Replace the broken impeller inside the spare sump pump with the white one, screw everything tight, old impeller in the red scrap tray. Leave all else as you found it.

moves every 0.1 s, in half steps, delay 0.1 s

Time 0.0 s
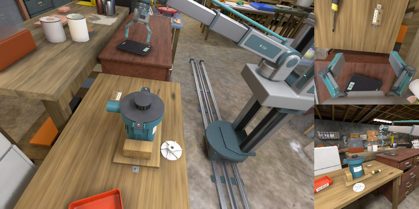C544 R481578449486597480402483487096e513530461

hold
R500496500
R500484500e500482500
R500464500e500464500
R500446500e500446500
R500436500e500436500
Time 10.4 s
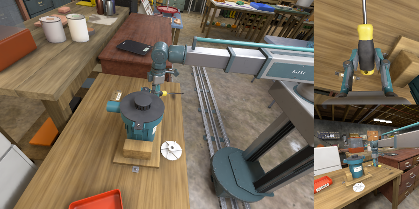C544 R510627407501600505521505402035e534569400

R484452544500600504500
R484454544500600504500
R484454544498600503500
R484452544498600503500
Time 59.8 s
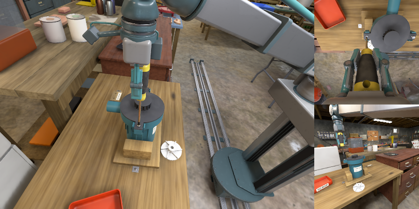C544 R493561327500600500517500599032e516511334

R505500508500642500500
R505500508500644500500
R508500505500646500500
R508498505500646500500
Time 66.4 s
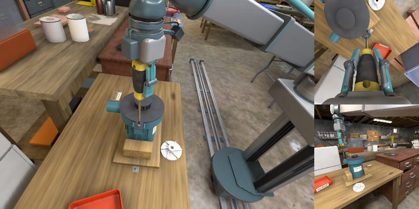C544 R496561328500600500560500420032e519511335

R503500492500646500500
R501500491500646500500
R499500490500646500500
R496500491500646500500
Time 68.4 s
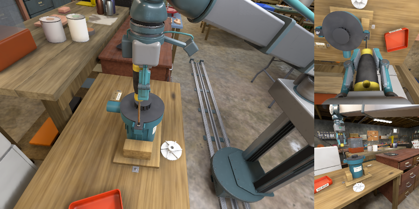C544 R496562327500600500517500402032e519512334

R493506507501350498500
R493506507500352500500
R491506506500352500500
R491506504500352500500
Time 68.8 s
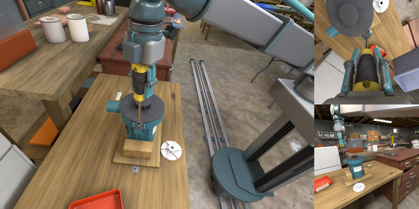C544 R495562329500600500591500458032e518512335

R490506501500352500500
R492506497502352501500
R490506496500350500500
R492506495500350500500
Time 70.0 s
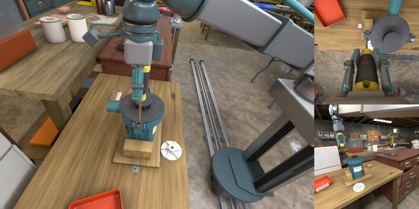C544 R493562327500600500495500600032e516511333

hold
R500498500
R499492502498506499500
R500490504498546499500
R500492507498592499500
R504496509500628500500
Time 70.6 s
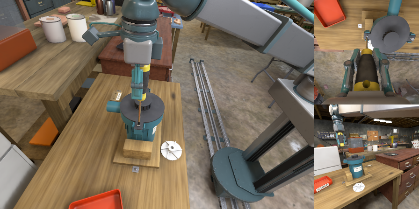C544 R493561327500600500509500600032e516510334

R502500508501642498500
R505500508501646498500
R508498505500646500500
R510500504500646500500
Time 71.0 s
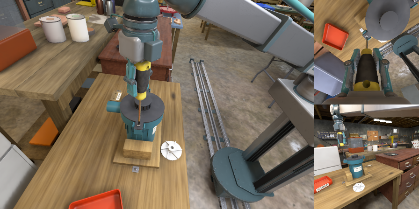C544 R493560328500600500571500570032e516510335

R510500504500646500500
R507500500501646498500
R507500497501646498500
R506498494501646498500
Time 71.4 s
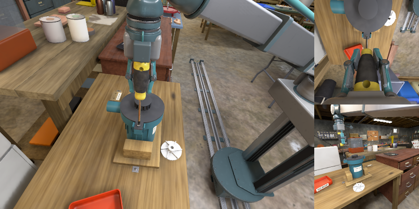C544 R495561329500600500598500481032e518510335

R508498495500646500500
R506500494500646500500
R506500494500646500500
R504500490500646500500
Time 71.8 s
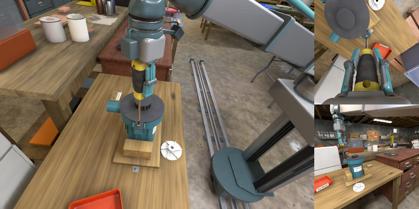C544 R496560328500600500559500420032e519510335

R501500491500646500500
R499500490500646500500
R498500492500646500500
R497498493500646500500
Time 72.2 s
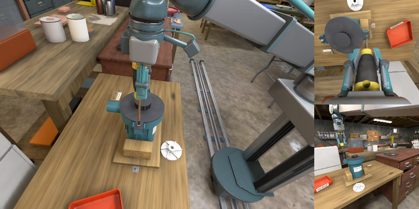C544 R496561326500600500468500405032e519511333

R494498494500646500500
R493498496500646500500
R493502496500638500500
R495508497500600500500
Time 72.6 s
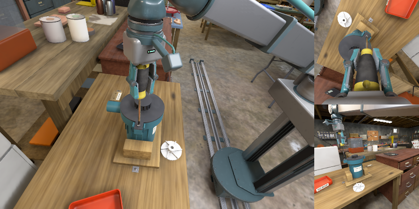C544 R495560325500600500408500462032e518510332

R498514499500546500500
R502512501500472500500
R506506502500410500500
R507506504500372500500
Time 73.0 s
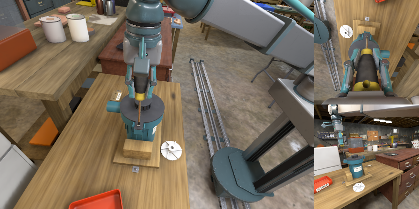C544 R495562325500600500401500488032e518511332

R505506503501356498500
R504506505501352498500
R503506507501352498500
R504506509500352500500
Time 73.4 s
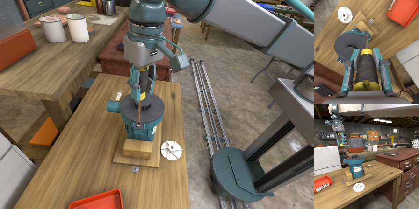C544 R496562326500600500446500416032e519512333

R502506508500352500500
R501506510500350500500
R498506511500350500500
R496506510500350500500
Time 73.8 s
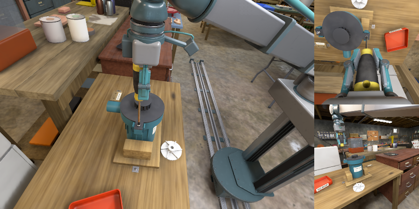C544 R496562327500600500518500402032e519512334

R495506508500352500500
R490506505501352498500
R489506502501352498500
R491506504500352500500
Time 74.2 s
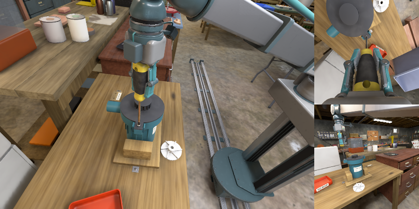C544 R495561329500600499586500449032e519511335

R491506499500352500500
R492506497500352500500
R490506496500350500500
R492506495500350500500
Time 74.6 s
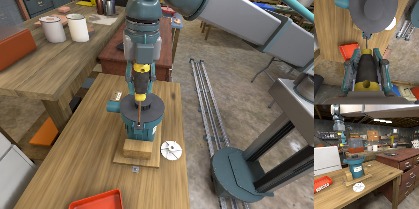C544 R494561329500600500591500541032e516511335

R495506492500350500500
R495506492500352500500
R498506492500360500500
R499506494500400500500
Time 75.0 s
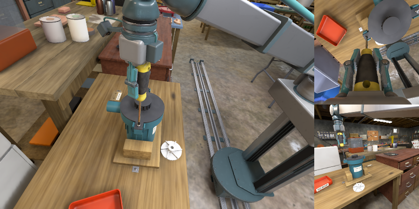C544 R493561327500600500528500596032e516511334

R500506496500444500500
hold
hold
hold
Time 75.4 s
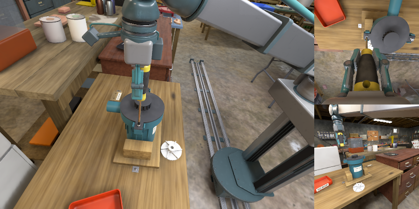C544 R493561327500600501496499600032e516511333

hold
R500498500
R498492503498506499500
R498490506498546499500
R499492509498592499500
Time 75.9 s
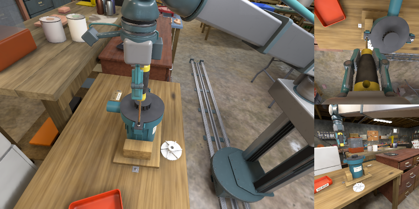C544 R492561327500600500502500600032e515510334

R505496508500628500500
R505500508500642500500
R508500505502646501500
R507498507500646500500
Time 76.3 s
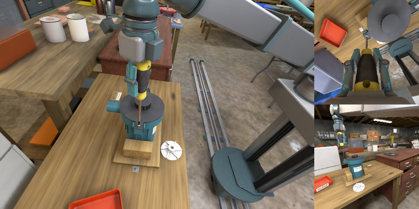C544 R493560328500600500571500570032e516510335

R510498504500646500500
R509500501500646500500
R508500498501646498500
R507500497501646498500
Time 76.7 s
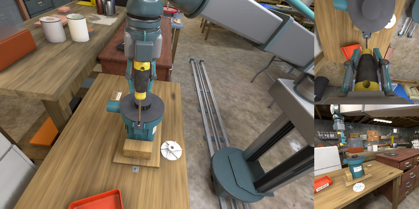C544 R495560329500600500600500492032e518510335

R508500498500646500500
R507500497500646500500
R506500494500646500500
R504498490500646500500
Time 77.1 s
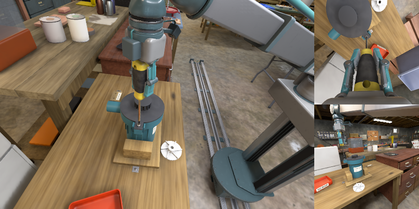C544 R496560328500600500560500420032e519510335

R504500490500646500500
R501498491500646500500
R498500492500646500500
R495500492500646500500
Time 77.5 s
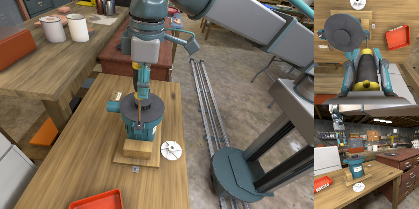C544 R496560327500600500478500402032e519510333

R495500492500646500500
R494500494500646500500
R493498496500646500500
R492500497500640500500
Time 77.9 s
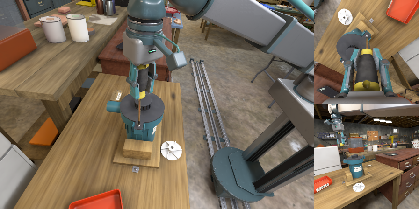C544 R495560325500600500412500452032e518510332

R494506498500600500500
R497514501500546500500
R502512501500470500500
R506506502500410500500
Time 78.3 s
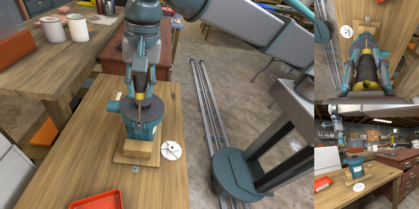C544 R494561325500600500401500488032e517511332

R508506503500372500500
R507506504500358500500
R506506506500352500500
R505506508500352500500
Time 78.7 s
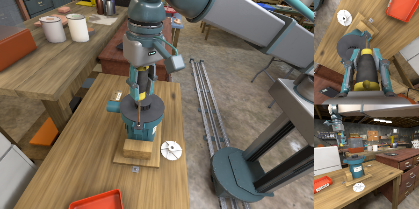C544 R496561326500600500437500422032e519511333

R504506509500352500500
R501506510500352500500
R499506509500350500500
R496506510500350500500
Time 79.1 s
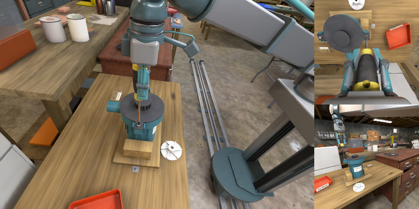C544 R496561327500600500507500400032e519511334

R495506508500352500500
R493506507500352500500
R495506504502352501500
R493506503502350501500
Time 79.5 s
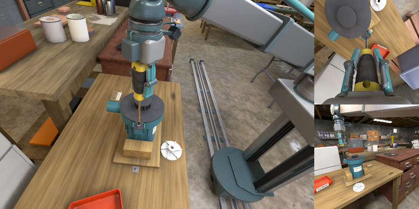C544 R495561329500600500586500449032e518511335

R490506501500350500500
R490506501500352500500
R491506499500352500500
R490506496500352500500
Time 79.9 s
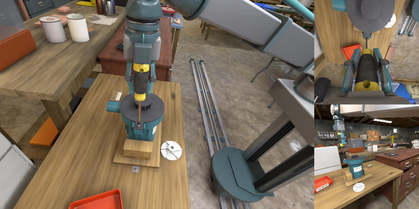C544 R494561329500600500598500521032e517511335

R492506495500350500500
R494506494500350500500
R495506492500352500500
R498506492500360500500
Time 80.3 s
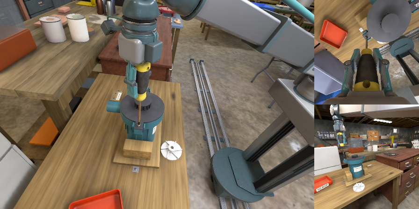C544 R493561328500600500538500592032e516511334

R499506494500400500500
R500506496500444500500
hold
hold
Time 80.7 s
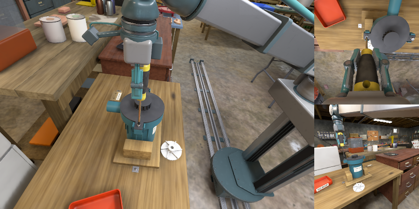C544 R493561327500600500496500600032e516511333

R500506500
hold
R500502500
R500494500
R501490503500526500500
R501490506500574500500
R502494508500618500500
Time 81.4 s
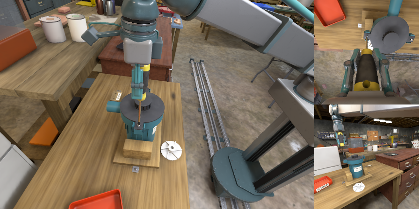C544 R492560327500600500502500600032e516510333

R504498509500642500500
R505500508500650500500
R507500507500652500500
R508500505500654500500
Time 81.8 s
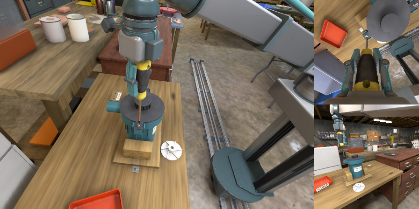C544 R493560328500600500574500567032e517510335

R508500503500654500500
R510500499500654500500
R511498498500652500500
R509500496500652500500
